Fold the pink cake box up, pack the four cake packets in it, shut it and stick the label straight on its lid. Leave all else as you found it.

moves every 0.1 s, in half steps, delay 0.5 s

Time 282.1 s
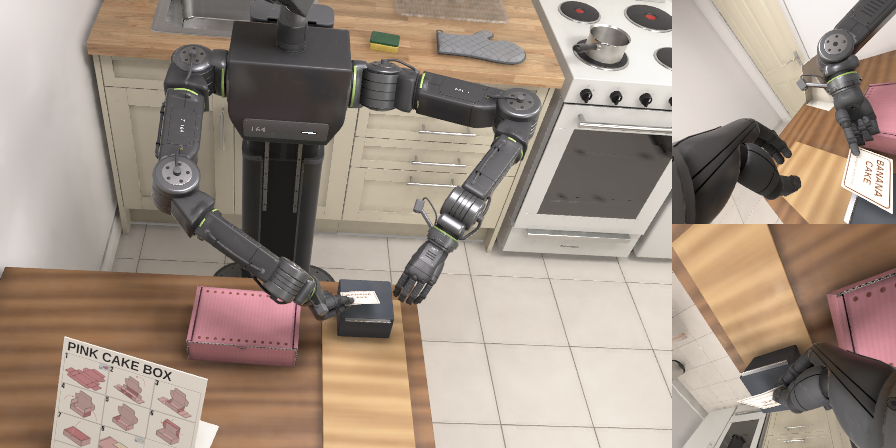C546 R536798477587524543477597494000t512535604i515542605m505537552r491536547l482535543e445748506 L562776471477597494548517586023t512479605i518443605m504442605r489442602l477440592e621726557

R364498492512504527500e452450507 L389528520503562480500e431496406
R364496492512504527500e459446508 L387528519503562480500e425500408
R364496492514504527500e467446508 L385528519503562480500e415506407
R372496491512504527500e473458508 L385530517505562480500e401506406
R406496493509502521500e484474505 L385530517505562482500e393508412
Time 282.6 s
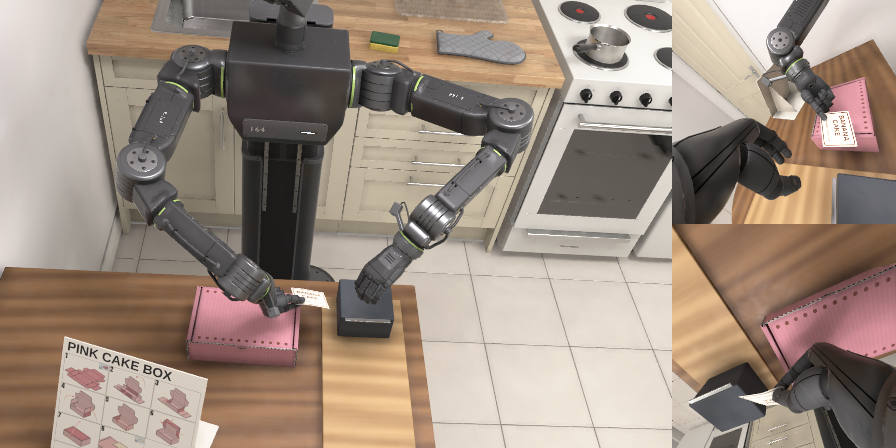C546 R509798475584535542460591504000t512534604i514542605m505537552r491536547l482535543e429742506 L544781474488599503577507563023t512479605i518443605m504442605r489442602l477440592e615724545

R448498497 L391528516505558482500
L421518513503542488500
Rt505512496 L455508509
R500498504
hold
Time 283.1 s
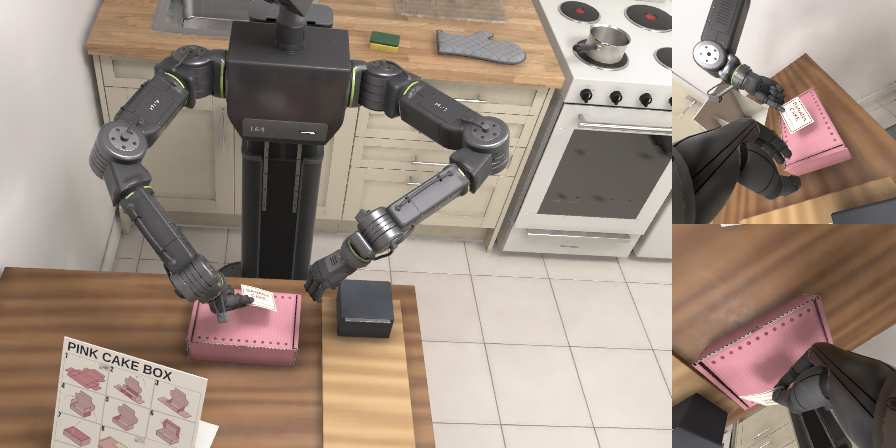C546 R482798473578546543445582514000t512534604i514542605m505537552r491536547l482535543e419731508 L522787478505600508597493524023t512479605i518443605m504442605r489442602l477440592e600723526

hold
hold
hold
R500500502
R502500502 L504498500
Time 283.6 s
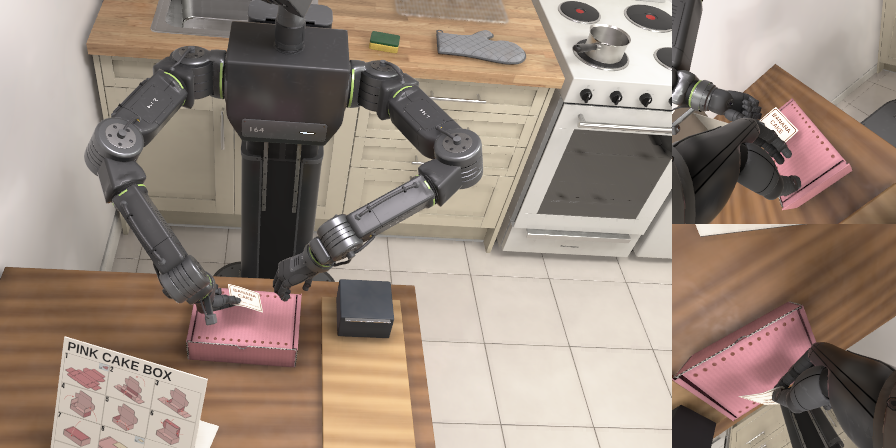C546 R478798473576548544442580515000t512534604i514542605m505537552r491536547l482535543e417730509 L509791480514599508599486501023t512479605i518443605m504442605r489442602l477440592e585725516

R502500502
hold
hold
hold
R498512502502506500500
R498524504504512500500
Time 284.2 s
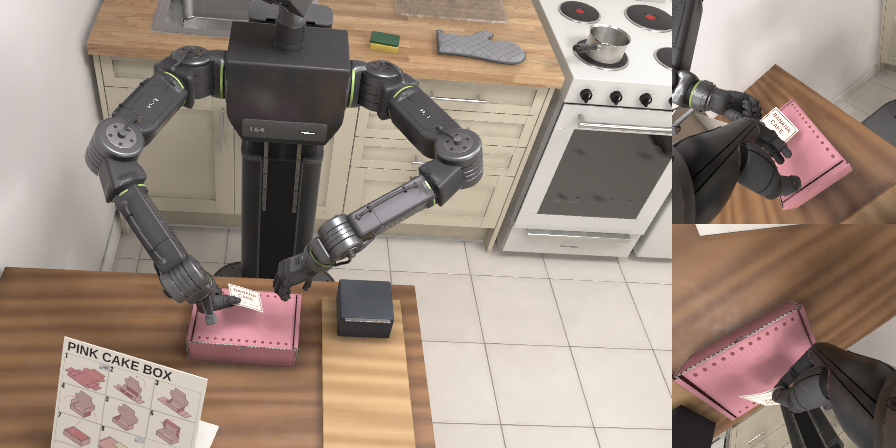C546 R478798473576548544442580515000t512534604i514542605m505537552r491536547l482535543e417730509 L510791480514599507599486502023t512479605i518443605m504442605r489442602l477440592e585725516

R496534504504518500500
R496536506504520498500
R496538506504520498500
R498534506506520500500
R498526504504514500500
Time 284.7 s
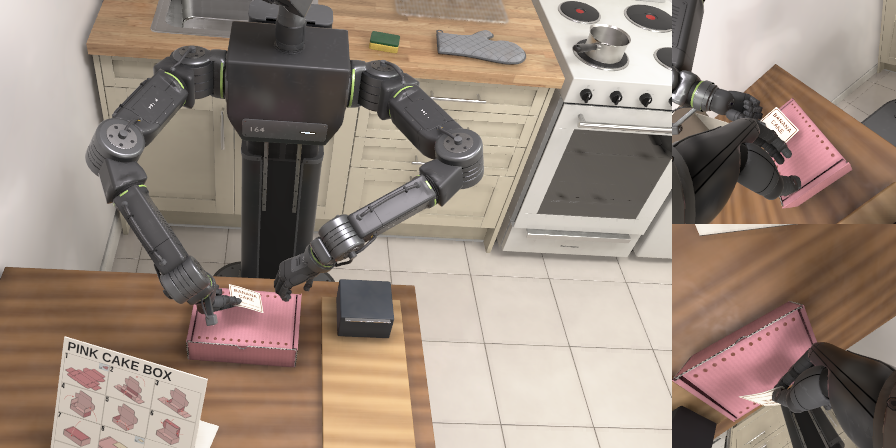C546 R478799473577548543442580516000t512534604i514542605m505537552r491536547l482535543e418730509 L510790479514599507599486502023t512479605i518443605m504442605r489442602l477440592e585725516

Rt506512495
hold
hold
hold
R500502504500502500500 L482522503
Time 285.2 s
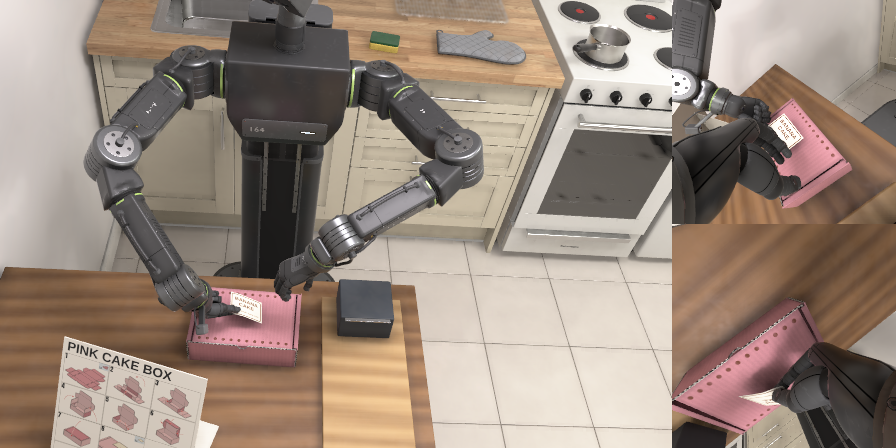C546 R478807473582546534445579527000t512534604i514542605m505537552r491536547l482535543e416735509 L510790479514599507599486502023t512479605i518443605m504442605r489442602l477440592e585725516

R498508504502504500500 L462544504
R498512506502506500500 L446564505
R498514504502506498500 L440570507
L440572507
R500504504 L442570507e439536476
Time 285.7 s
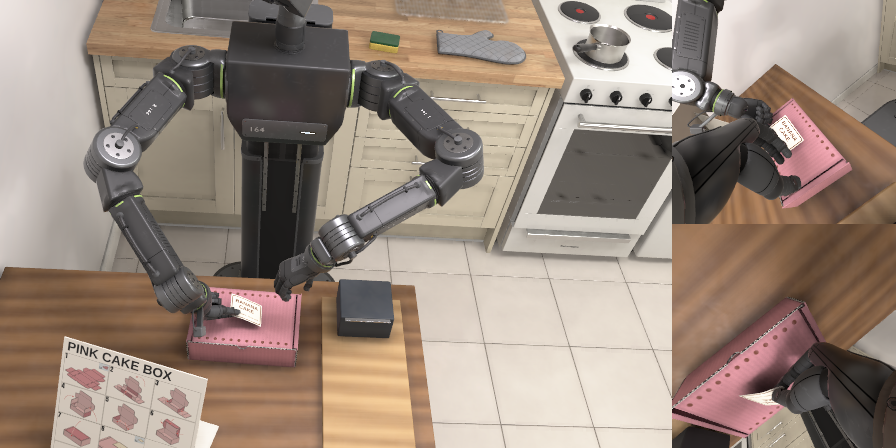C546 R477808473583546533446579528000t513534604i514541605m505537552r491536547l482535543e415736510 L510791479514599507599486502023t512479605i518443605m504442605r489442602l477440592e585725516

R500502504 L458562506e451530483
R500502504 L474552504e467526490
R500504502 L488544503e480530495
R502504502 L494538504
L498526502
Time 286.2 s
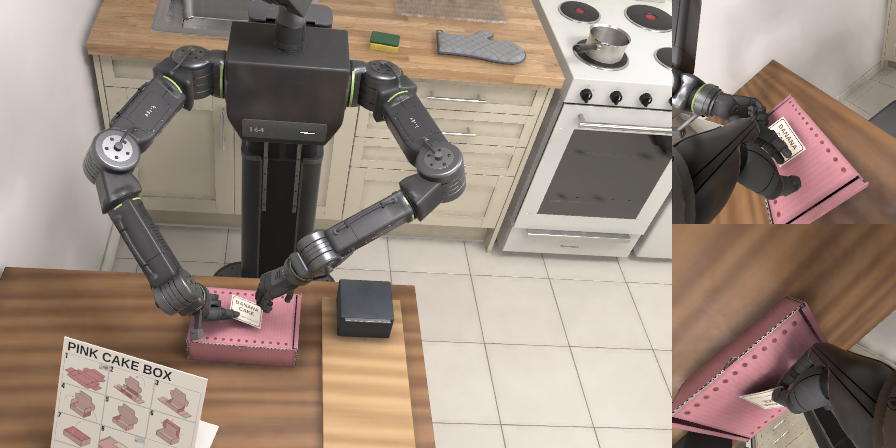C546 R477810473584544530447579531000t513534604i514541605m505537552r491536547l482535543e415737510 L499803480514599508599486502023t512479605i518443605m504442605r489442602l477440592e577731512

R502500502 L500512502
R500500502 L498496506
R500502502 L494486508i500499500
R500502502 L485484509
R500504504 L481490509
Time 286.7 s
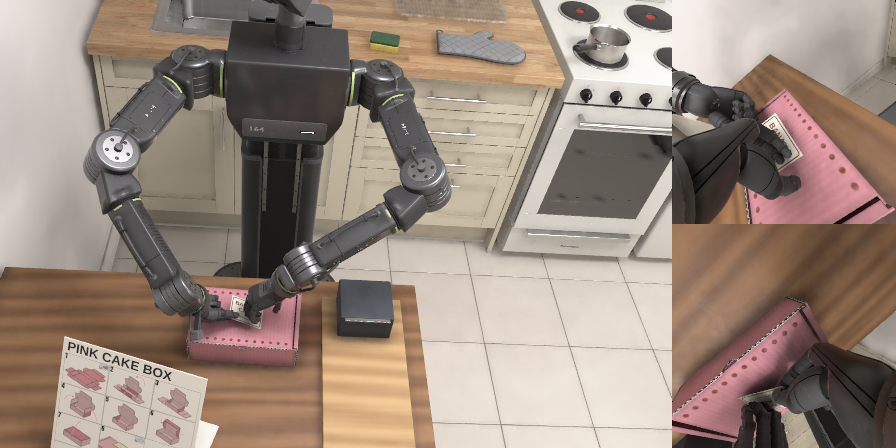C546 R477811473584544530447579531000t513534604i514542605m505537552r491536547l482535543e415738510 L495814480514599508599486502023t512479605i518443605m504442605r489442602l477440592e570737510

L483506509
L492516506
L498518504
hold
hold
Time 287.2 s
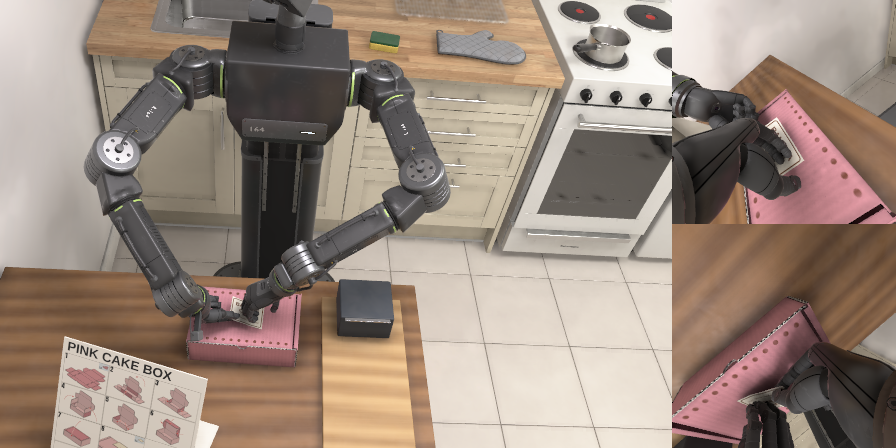C546 R477812473584544530447579531000t513534604i514541605m505537552r491536547l482535543e415738510 L493813481514599507599486502023t512479605i518443605m504443605r489442602l477440592e570737509

hold
Rt503506498i501494498 Lm499497502r500499500
Rt499500500i500501500
Rt500499500 Li500499501m499496502
Rt500499500i499502501
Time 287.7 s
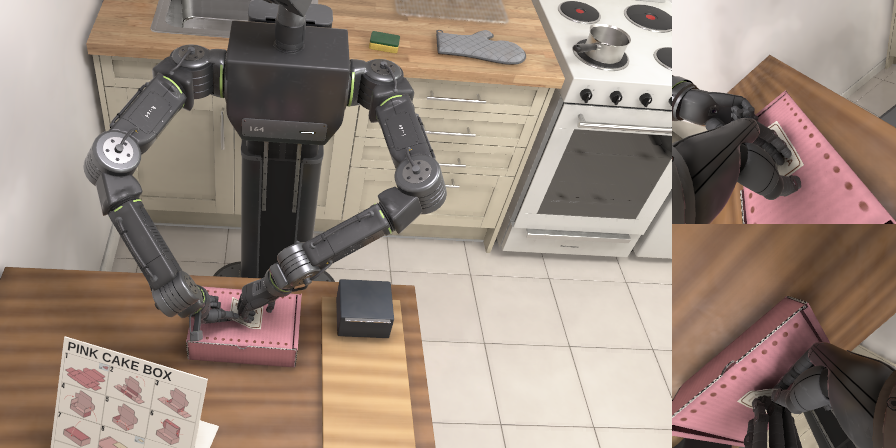C546 R477812473584544530447579531000t513534604i514542605m505537552r491536547l482535543e415739510 L491814481513599507599487502023t512479605i518443605m504444604r489442602l477440592e568738509

Rt501498500i500503501
Rt501497500i500504501 L502506502m500496502
Rt501491500i499512500m500499504r500500501l500500501 Lm500495502
Rt500489500i498513499m500499505r500498505l500498505
Rt500488500i498514497m500501506r500499504l500499503
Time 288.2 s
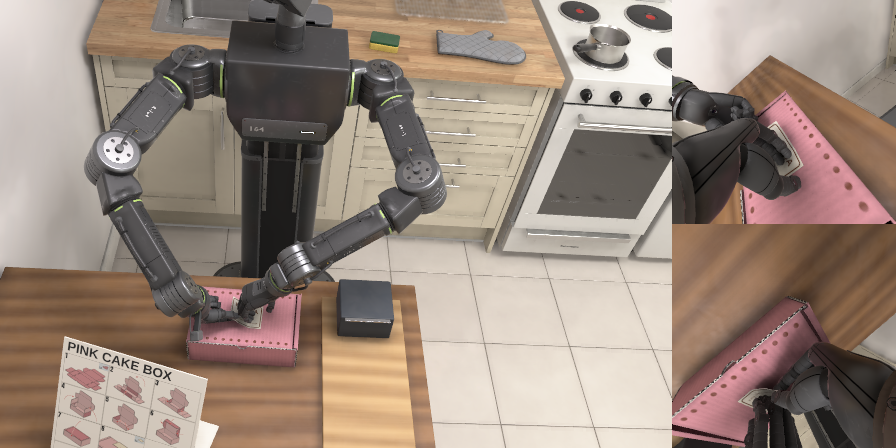C546 R477812473584544530447579531000t512532604i515542605m505537552r491536547l482535543e415739510 L491814481513599507599487502023t512479605i518443605m503444605r489442602l477440592e568738509

Rt498488501i498510498m500500505
Rt497489501i498505498m500500504r500500502l501499502 Lr500499501
Rt496491501i499502500m500499503l501499503 Li500498500
Rt496494501i499501501m500500502
Rt495495501i499500501r500500502
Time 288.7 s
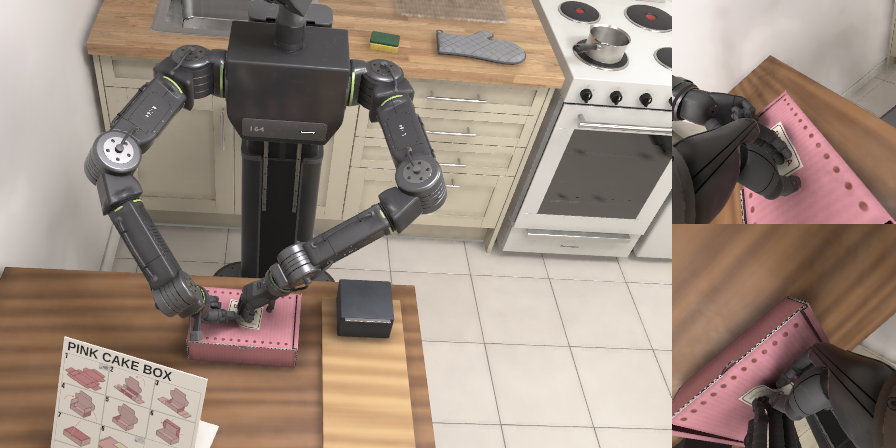C546 R477812473584544530447579531004t515528603i513553605m505536556r492535550l482534546e415739510 L491814481513599507599487502023t512479605i518443605m503443605r489443602l477440592e568738509

R492498498t495496501i499499501l500500501
R480498493t495497501i499498501r500500502
R469498488t495498500i499497501 Lr500499499
R459498486t496501500i500497501m500500501
R461498486t498503500i500496500e498500500
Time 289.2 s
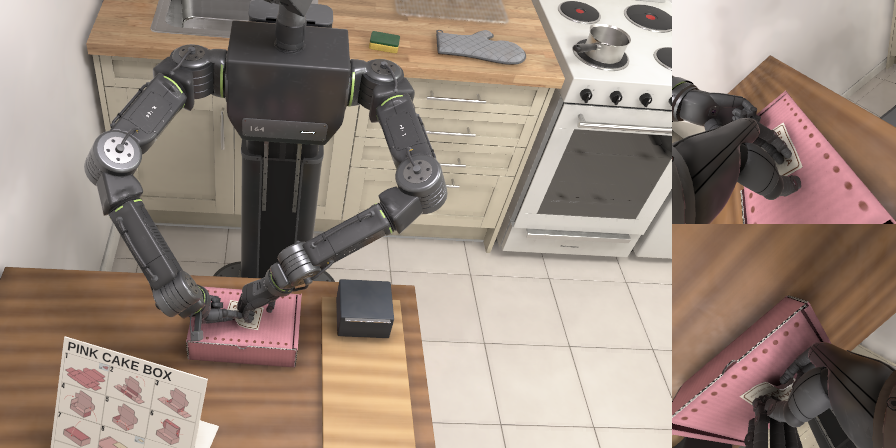C546 R477812473584544530447579531014t515520604i512557604m505536561r492534553l482533549e415739510 L491814481513599507599487502024t512479605i518443605m503442605r490442603l477440592e568738509

R471498490t501505500 Li500501500m500500502r499500500
Rt503506500i500496499 Lm501501502r500501500
Rt503506499i500498499
Rt502505500 Lm501501502
Lm500501501
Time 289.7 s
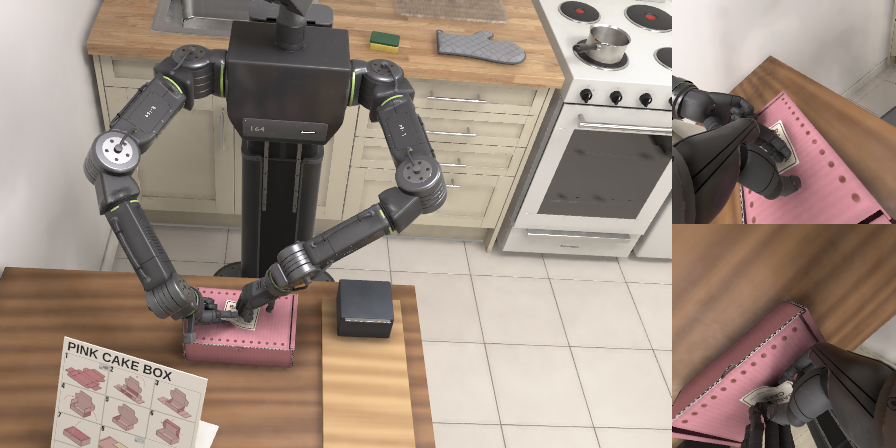C546 R473812472584544530448579531016t510518605i512556606m506537562r492534555l482533550e414739510 L491814481513599507599487502026t512479605i518441606m503439605r490441602l477440592e568738509

Ri500501500
hold
R504498500 Lm500501501
R506498500
Lm500501501
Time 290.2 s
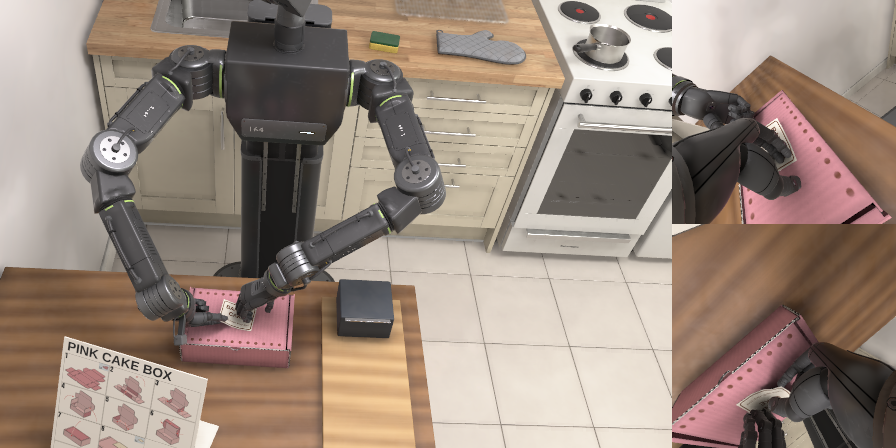C546 R470812471584544530447579531006t512525605i513552605m506537563r492534555l482533550e414739510 L490814481513599507599487502025t512479605i518442605m504441606r490442602l477440592e568738509

hold
hold
hold
R502500498
R502500496
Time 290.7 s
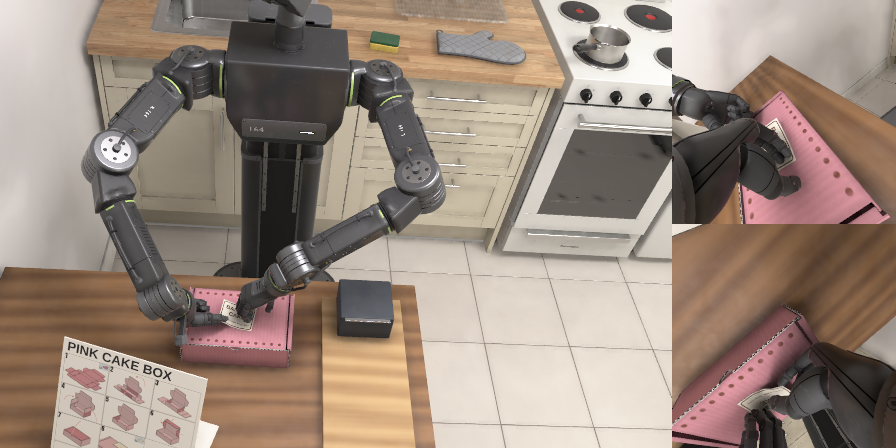C546 R470812470584544530447579531006t512526605i513553605m506537563r492534555l482533550e414739510 L490814481513599507599487502024t512479605i518442605m503442605r490442602l477440592e568738509

R502498492 Li500501500
R504498492
hold
hold
hold
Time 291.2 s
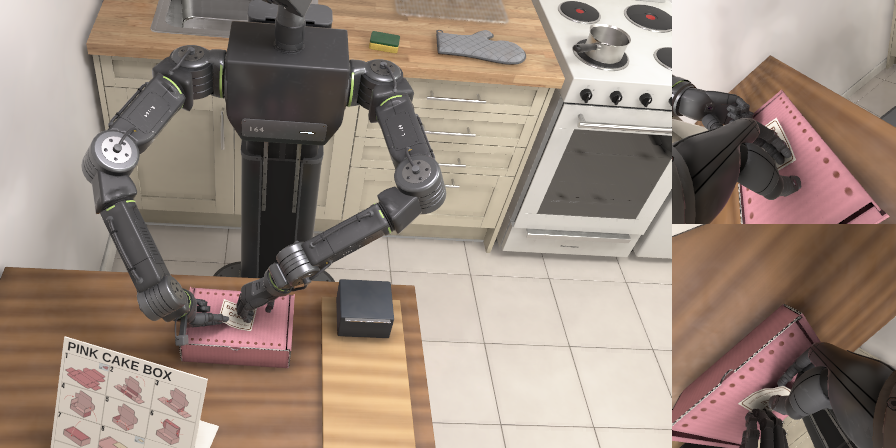C546 R471812470584544530447579531006t512526605i513553605m506537563r492534555l482533550e414739510 L491814481513599507599487502024t512479605i518442605m503443605r490442602l477440592e568738509

hold
R500500508
R499500516 Lm500499500
R499500522 Li500500499
R501500524
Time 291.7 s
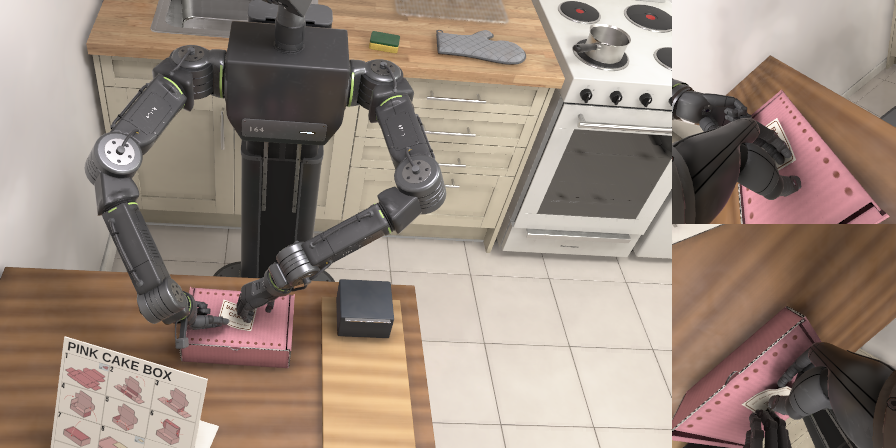C546 R471812469584544530447579531006t512526605i513553605m506537563r492534555l482533550e416739510 L491814481513599507599487502024t512479605i518443605m503443605r490442602l477440592e568738509

R501500518
hold
hold
Rt500504500i500498501 Li500500501m500500502
Rt500506500i500496501
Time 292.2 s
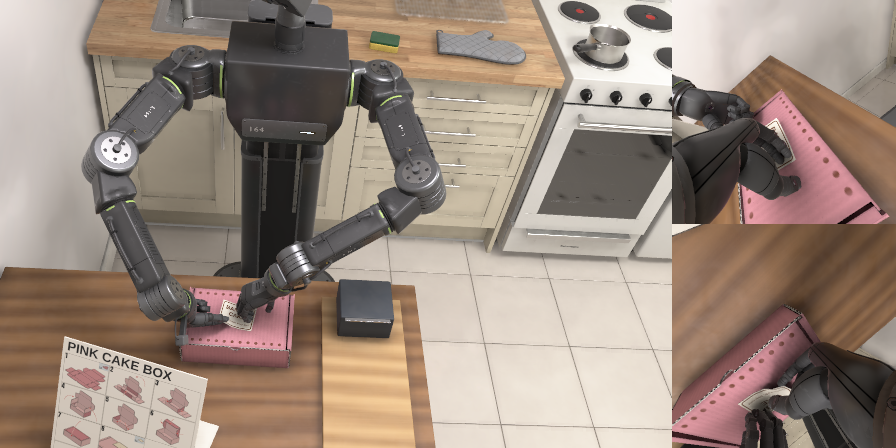C546 R471812471584544530447579531006t512526605i513553605m506537563r492534555l482533550e414739510 L491814481513599507599487502024t512479605i518442605m503442605r490442602l477440592e568738509

Rt500506500i500495500
R502498502t500506500i501493500
Rt500506499i501493499
Rt500503499
Rt500507498i501493498m500500499 Li500499500
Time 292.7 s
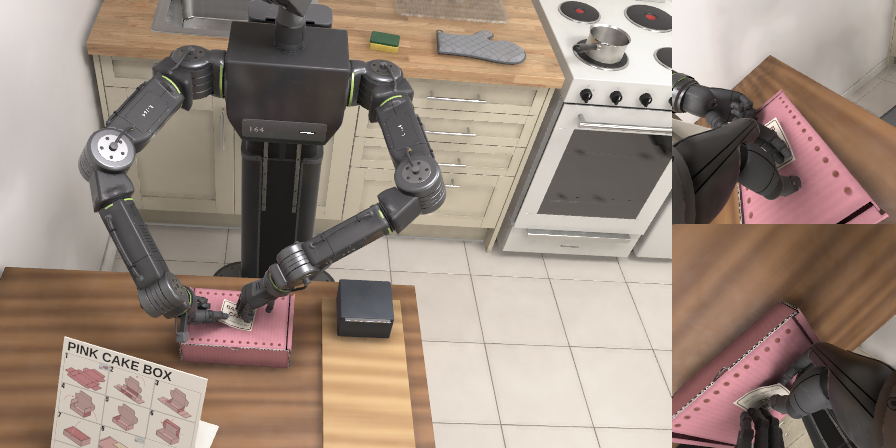C546 R470812472584544530447579531004t513528605i513552606m506537563r492534555l482533550e412738511 L491814481513599507599487502024t512479605i518443605m503442605r490442602l477440592e568738509

Rt501511496i502489496m500500497r500500498l501500498 Lm500499501
Ri502490496
Ri502490496m500500497r500500498
Rm500500497r500500498l501500498 Li500499500
Rt501509497r500500498
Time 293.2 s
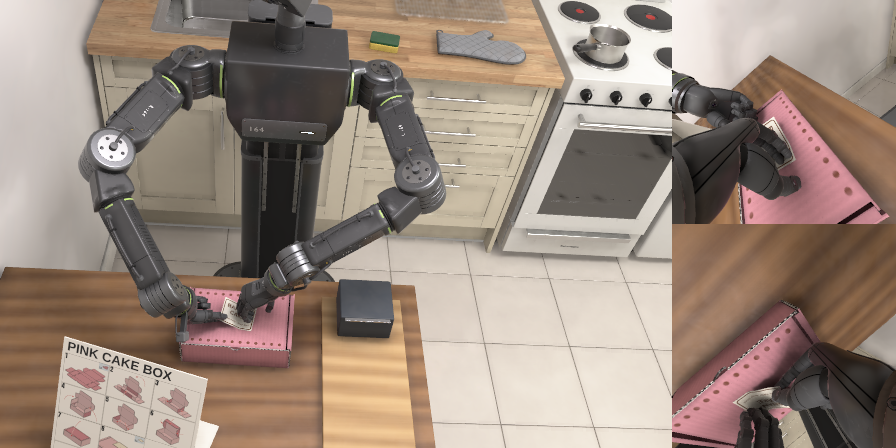C546 R471812473584544530447579531000t512534605i514545606m506537563r492534555l482533550e412738511 L491814481513599507599487502023t512479605i518443605m503443605r490442602l477440592e568738509

Rm500500497r500500498l500500498
Rr500500498l500500498
hold
Rm500500498r500500498l500500498 Li499499501
Lm500499502
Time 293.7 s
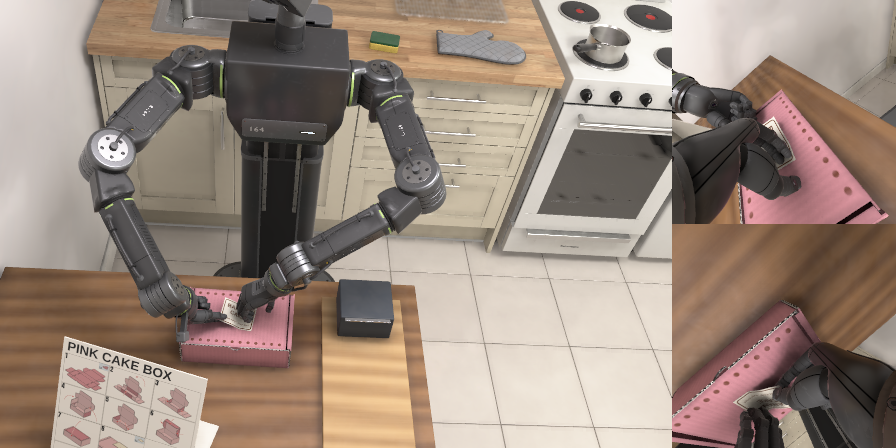C546 R471812473584544530447579531000t512536604i514544606m506537558r492534552l483533547e412738511 L491814481513599507599487502024t512479605i518443605m503442605r490442602l477440592e568738509

Li500498501
Rt502509497m500501498r500501498l500501499
R498500500 Li500498500
Lm500499501
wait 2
R500498498500498500500
R500498496500496500500
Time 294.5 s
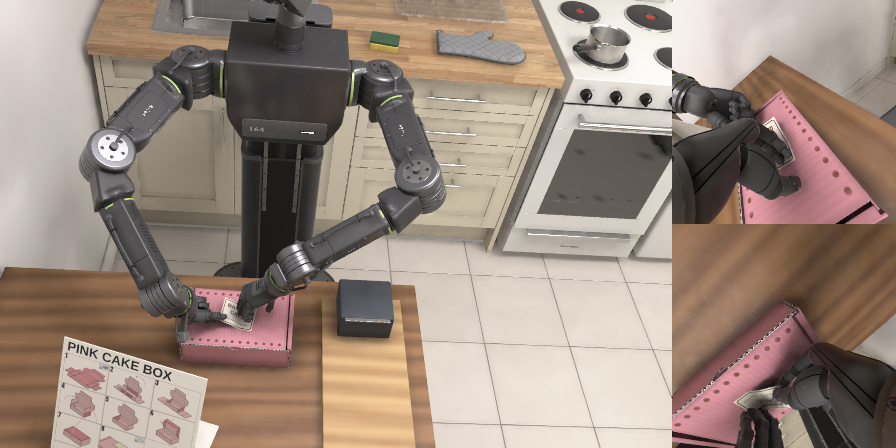C546 R471812473584544530447579531000t513536604i514544606m506537553r492534548l482533544e412738511 L491814481513599507599487502024t512479605i517443606m503442606r490442602l477440592e568738509

R502498492500494500500
R503498490 Li501499500
R503498490500494500500
R500498492
R500496494500496500500 Lm500498501
hold
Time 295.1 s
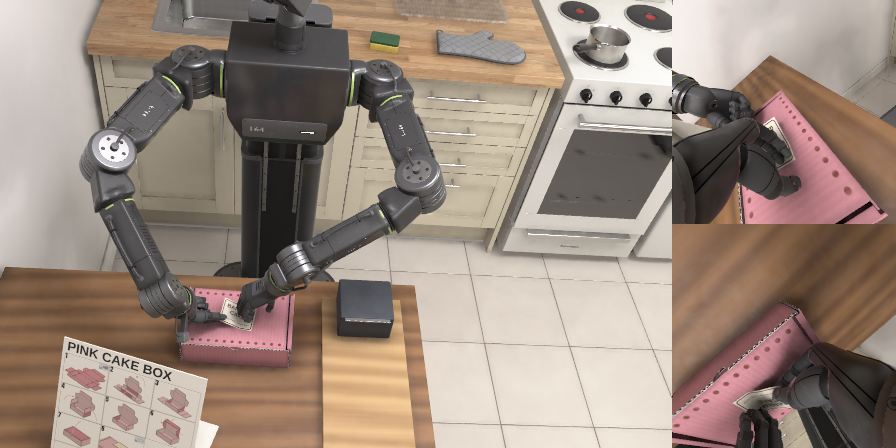C546 R470812472584544531447579530000t513536604i514545606m506538553r492535548l482534543e413739511 L491814481513599507599487502024t512479605i517442605m503442605r490442602l477440592e568738509

hold
Li500501500
R498498500
hold
Lm500497501
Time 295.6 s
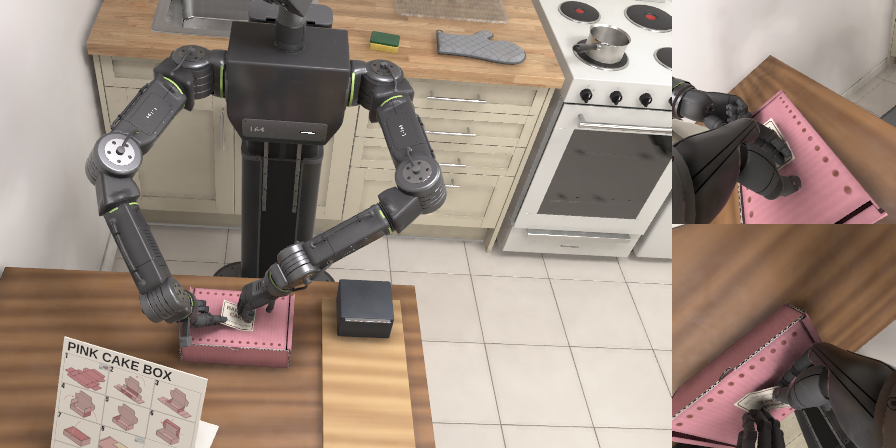C546 R471812471583544535446579529000t513536604i514545606m506538553r492535548l482534543e416740510 L491814481513599507599487502024t512479605i518442605m503443605r490442602l477440592e568738509

hold
L502500502502500498500
L500488500506498498500
L497482488508498498500m500497501
L494482468
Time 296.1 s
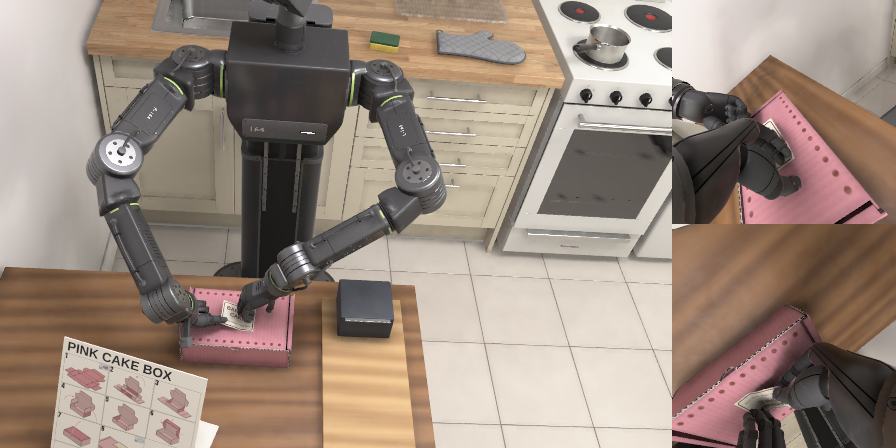C546 R471812471583544535446579529000t512536604i514545606m506538553r492535548l482534543e416740510 L491814481513599507599487502024t512479605i518442605m503443605r490442602l477440592e568738509

L492494461m500501499
Rt503509497r499501499l500501500 L496512472m500502499e474516496
L497520488
L500518498
L500502502498500500500
L502486504496500500500
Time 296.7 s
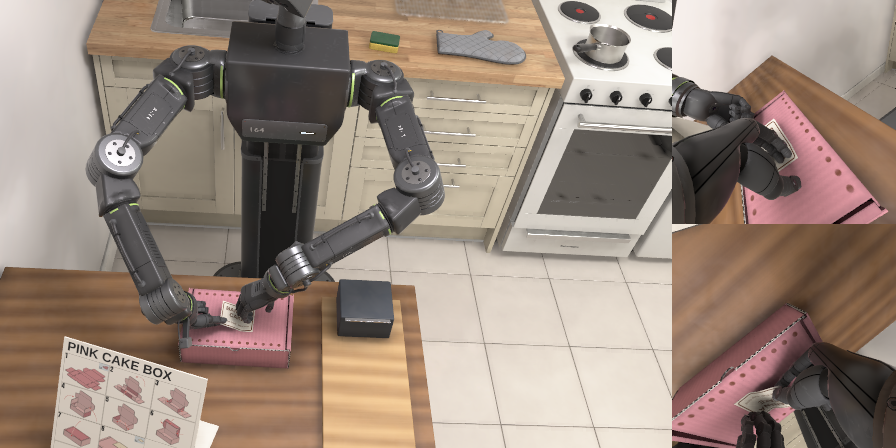C546 R471812470583544535446579529000t512536604i514544606m506538553r492535548l482534543e416740510 L491812479514598511599486502025t512479605i518443605m503440606r490442602l477440592e567738509

L493480512496500500500
L475482525
L468496530498500500500
R500500502 L475516523
L487522513
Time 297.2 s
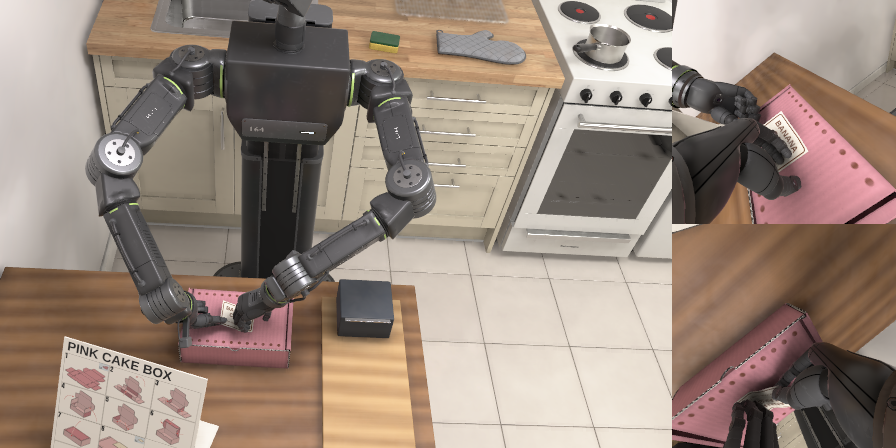C546 R471812470583544535446579529000t513536605i515544606m506538553r491536547l482535543e416740510 L490814476514598511599486502023t512479605i518443605m503443605r490442602l477440592e563740508

L498518506
Rt501505498i500495498
R502498500t500501500i500499500
Rt500499500i500501500 Li500497501
R500498498t500498500i500502500
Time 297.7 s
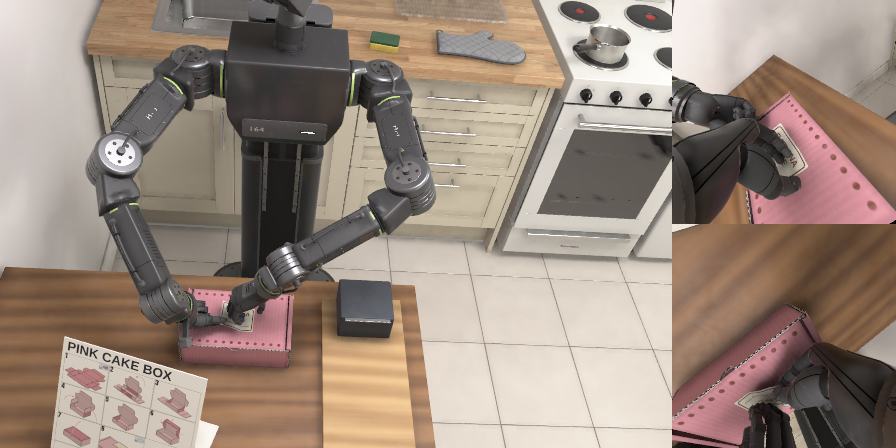C546 R471812470583544535446579529000t513536605i515544606m506538553r491536547l482535543e416740510 L486813479514599509599486503024t512479605i518443605m503442605r490442602l477440592e562738508

R500498498t500498500i500502500 Lm500498502
R500498496t500497500i500502500 Li500496501
R496498496t500492500i499506499m500499504r500500502l500500501
R490498493i499507499m500499503r500499503l500499505 Li500495501m500497501
R484498491i499506498m500499506r500499506
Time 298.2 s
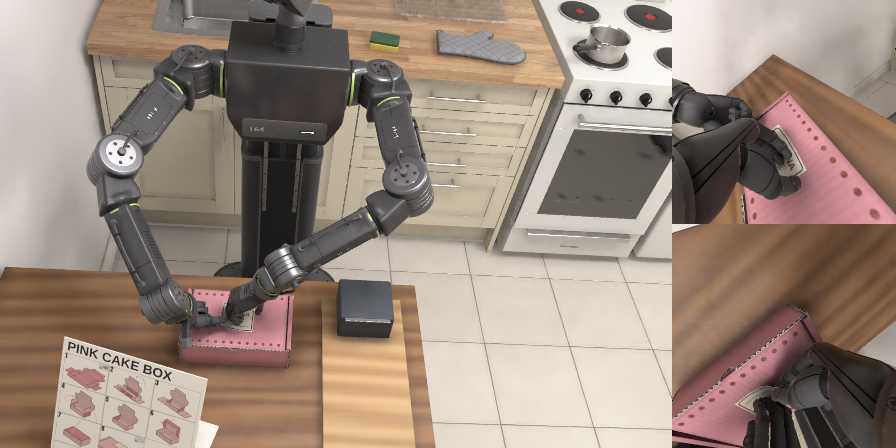C546 R471812470583544535446579529000t513535605i514545606m506538553r491536547l482535543e416740509 L485814479513599509599486503022t512479605i518444605m503443604r490442602l477440592e562740508

R481498489m500500504l500499502 Lm500497501
R479498489l500500501 L502508504
R477498487i499498499m500501503r500500502l501500501
R479498489m500500502
Ri500496500l501500501
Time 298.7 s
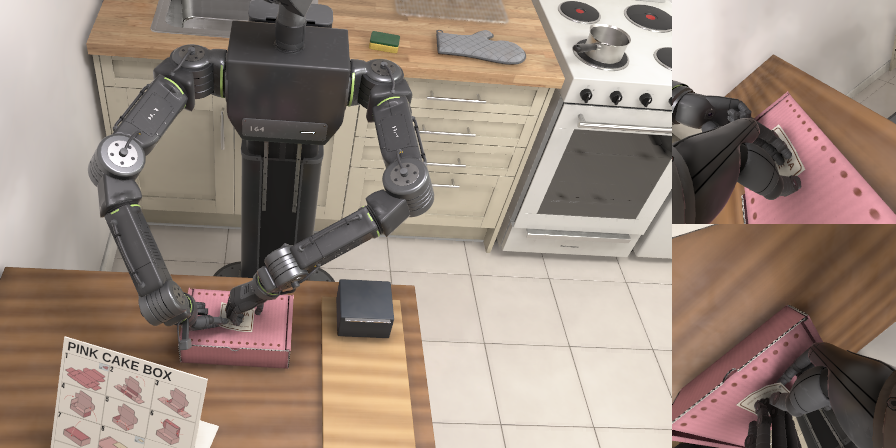C546 R471812469583544535446579529004t513528605i513554606m506537555r491535549l481534545e417740509 L485814479513599509599487503023t512479605i518444605m503443605r490442602l477440592e562740508

Rm500500501r500500501l500500501 Li500500501
Ri500495500m499500501l500500501
Rr500499501
Rm500500501 Li501500500m500499501
Rm500500501
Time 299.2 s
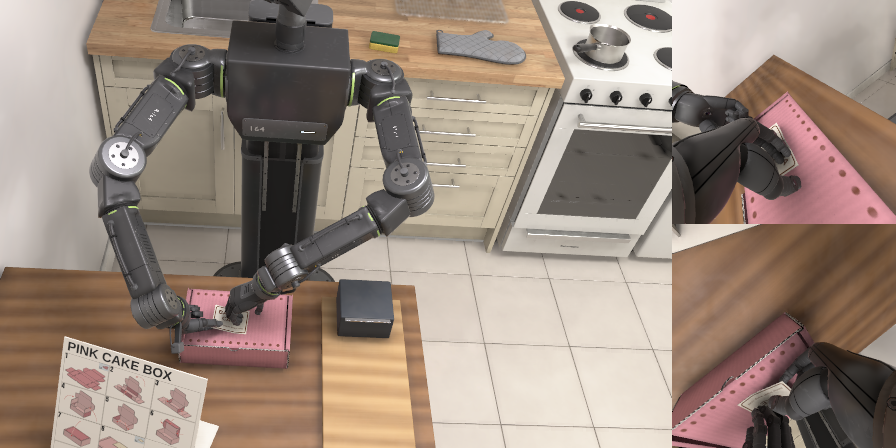C546 R467812467583544535446579529008t513526605i512557605m506537561r491535554l482533548e417741509 L485814479513599509599487503025t512479605i517441606m503442605r490442602l477440592e562740508

R500498502e508492496 Li501500500
R490498499 Li501500500
R480496499
R466490504500504502500
R457480510500508500500e465478512 L504506502
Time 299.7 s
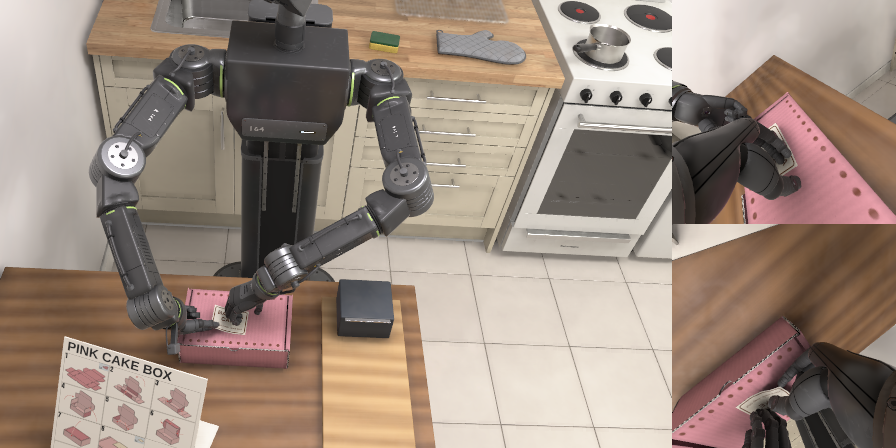C546 R466812466583544535446579529006t513526605i513553605m505537562r491534555l482533549e417741509 L485814479513599509599487503024t512479605i517442606m503442605r490442602l477440592e562740508

R449464517500512500500 L500492502504498498500
R442450525500516500500 L494480498508498498500
R436436532500516500500 L477478487i499500500
R432428538500516500500 L463484478m500500499
R427422542500514500500 L467504482m500501499
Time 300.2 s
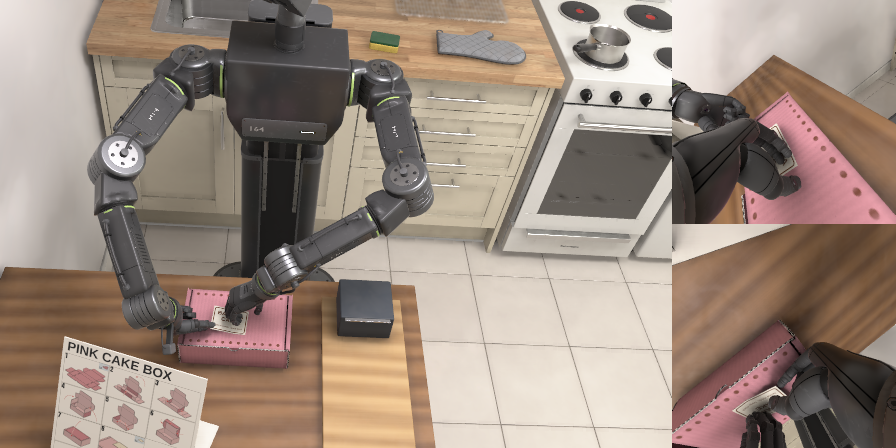C546 R463812466583544534446579529006t513526605i513552605m505537562r491534555l482533549e416740509 L485814479513599509599487503024t512479605i518442606m503442605r490442602l477440592e562740508

R432424540500514500500 L481522489
R452444529 L494524498
R475468517 L502512500e490506499
R494486508502502500500e500492500 L504490502
R500496502 L502474504
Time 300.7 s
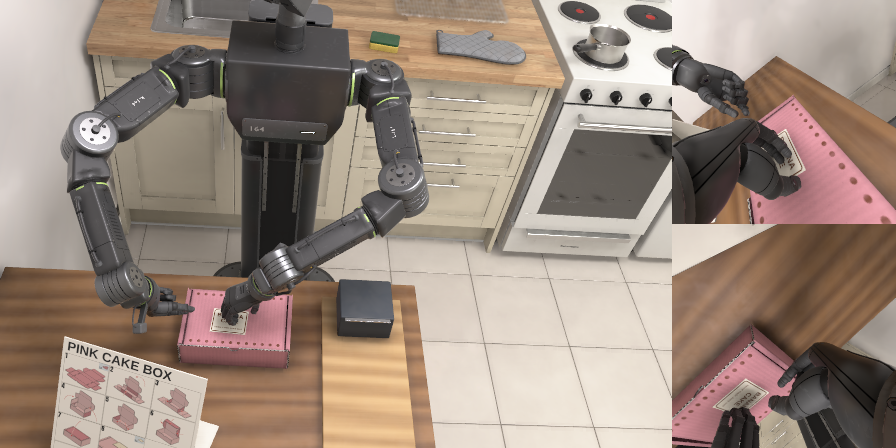C546 R452802470586545525449579534006t513526605i513552605m505537562r491534555l482533549e402731517 L482812477513598512599486503025t512479605i518442606m503441606r490442602l477440592e558740507

L485472511
L471482522
L473498522
L483512515
L496522508
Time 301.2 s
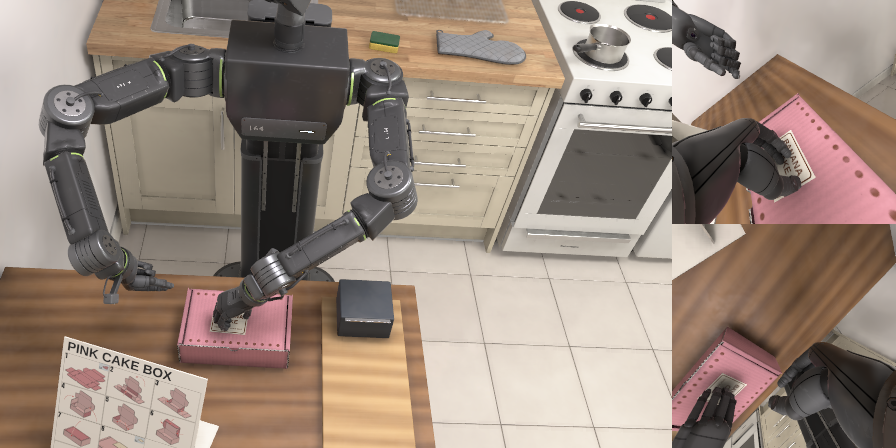C546 R442792475587544520451579537006t513526605i513552605m505537562r491534555l482533549e392725525 L479814476513598512599486503024t512479605i517442606m503443605r490442602l477440592e554742507

L502524502
L502518502
L502506502
L502490502
L504474498e500484498
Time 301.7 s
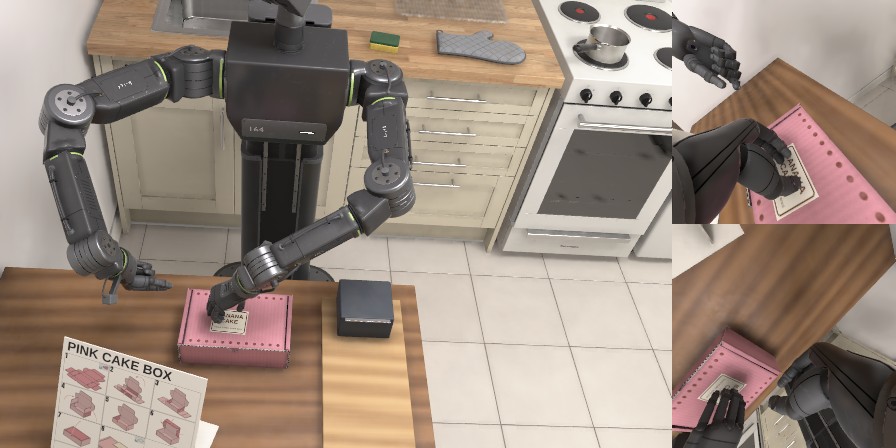C546 R442792475587544520452579537006t513526605i513552605m505537562r491534555l482533549e392725525 L475812478514598512599486503024t512479605i517442606m503442605r490442602l477440592e552740507

L503472480e488488497
L502480462
L502498466
L501514480
L502522494
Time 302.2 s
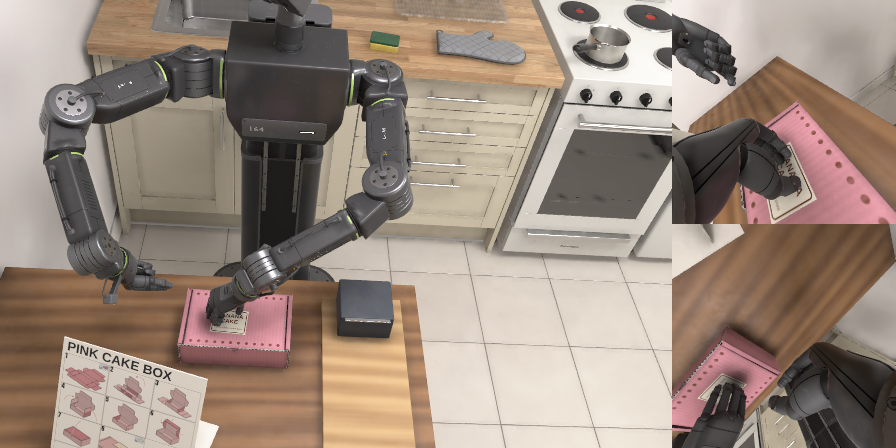C546 R442792475587544520452579537006t513526605i513552605m505537562r491534555l482533549e392725525 L475814479513598512599486503023t512479605i517442606m503443605r490442602l477440592e552742507

L502524500
hold
hold
L504488502
L502476502
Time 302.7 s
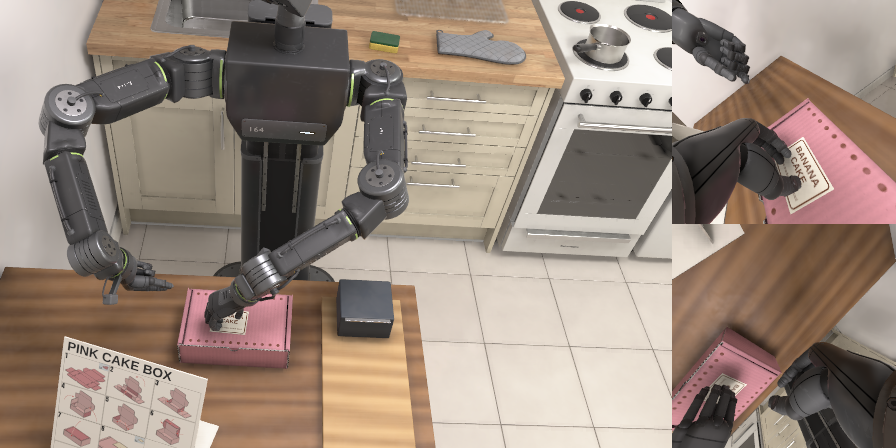C546 R442792475587544520452579538006t513526605i513552605m505537562r491534555l482533549e392725525 L475812473513598513599486503024t512479605i517442606m503442605r490442602l477440592e549742507

L488474501
L472484502
L472506504
L482524505
L494524504
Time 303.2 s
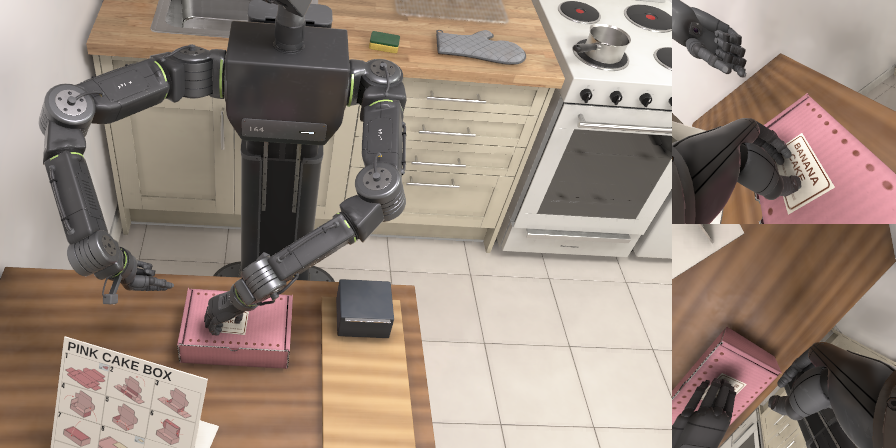C546 R442792475587544520452579537006t513526605i513552605m505537562r491534555l482533549e392725525 L475814473513598512599486503024t512479605i517442606m503443605r490442602l477440592e549744507

L502514502500498500500
L504492502e498494500
L504480506e502482498
L503478524e514474497
L503486544e520476495
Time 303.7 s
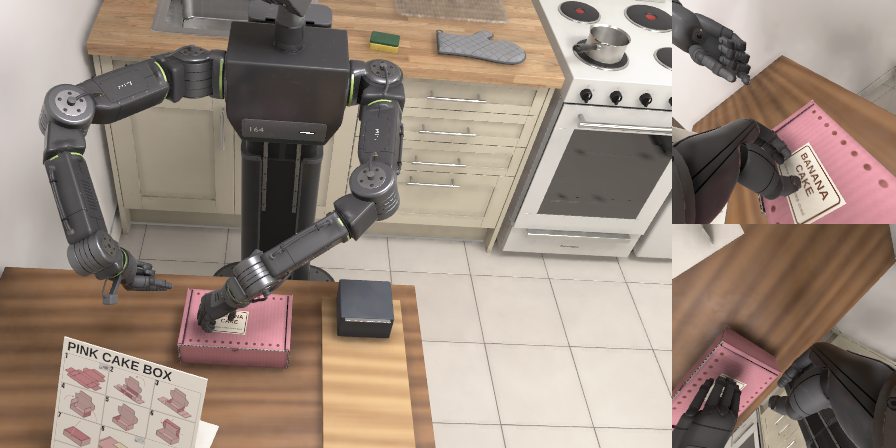C546 R442792475587544520452579537006t513526605i513552605m505537562r491534555l482533549e392725525 L471813473514598513599486503024t512479605i517442606m503442605r490442602l477440592e545744507

L505504544
L504520530
L503520512
L502510504
L502488502
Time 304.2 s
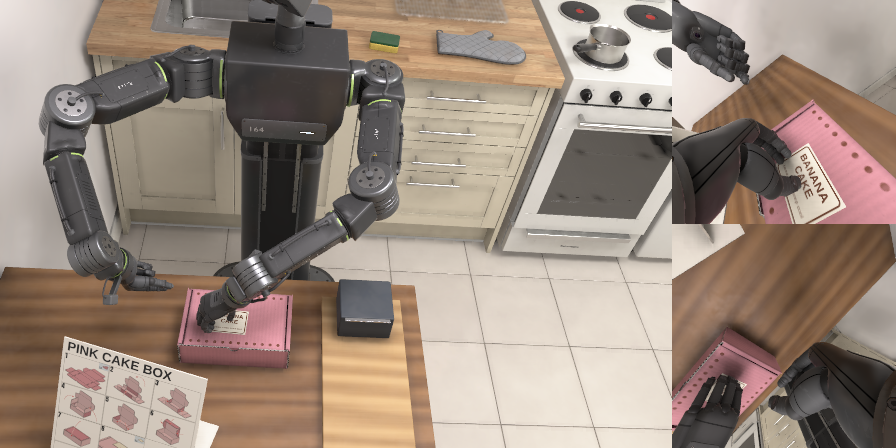C546 R442792475587544520451579538006t513526605i513552605m505537562r491534555l482533549e392725525 L471813473513598513599486504024t512479605i517442606m503442605r490442602l477440592e545742507

L506470502
L520448503498502500500
L536436506494502500500
L550430507492502500500e558444499
Re504502496 L556432507492500500500e558442503
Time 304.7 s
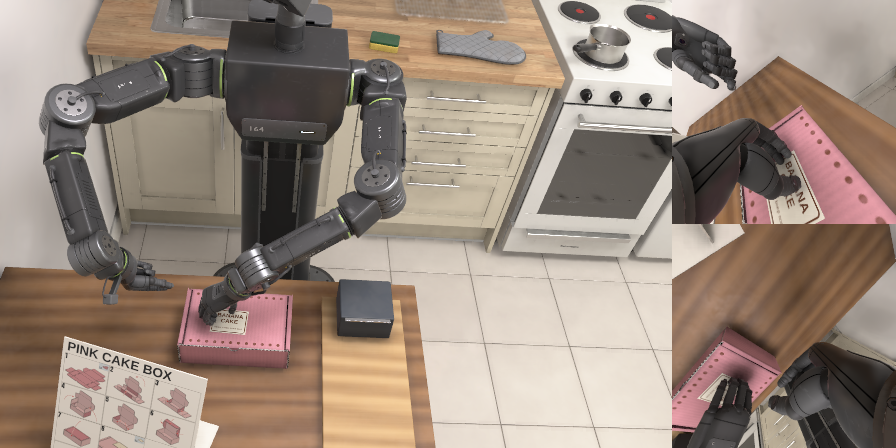C546 R442792475587544520452579538006t513526605i513552605m505537562r491534555l482533549e392724525 L471814479513598513599486504023t512479605i517443605m503443605r490442602l477440592e548742507

L544450505494500500500
hold
L510488503
hold
hold
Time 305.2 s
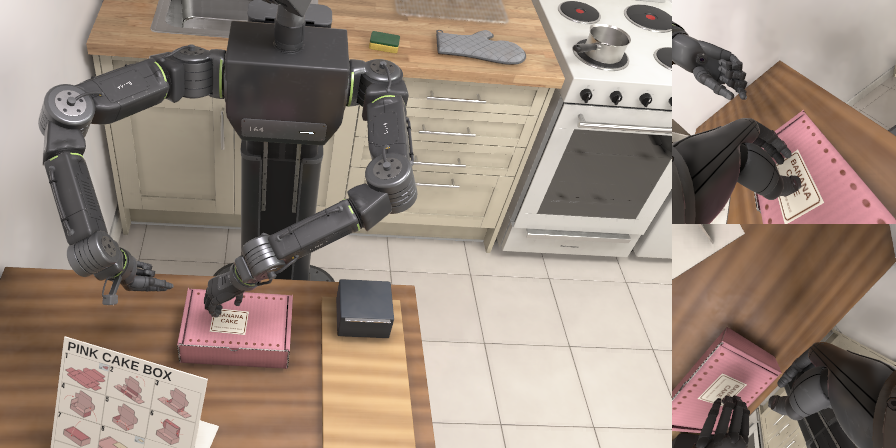C546 R442792475587544520452579538006t513526605i513552605m505537562r491534555l482533549e392724525 L475805479514599510599486503024t512479605i517442606m503442605r490442602l477440592e554735507

hold
hold
hold
R504498504 L504498502
hold
